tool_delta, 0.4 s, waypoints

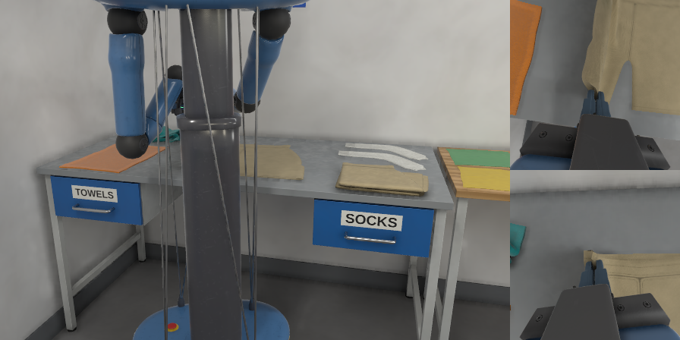R -139 458 2136, 2 87 49, 100 1 -6, 7. L -250 364 1749, 11 89 44, 97 1 -26, 6. Base. Camera 1319, 0 30 96, 100 0 0

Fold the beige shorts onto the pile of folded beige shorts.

R500500500500500500501 L501502498500500500501 B500500500
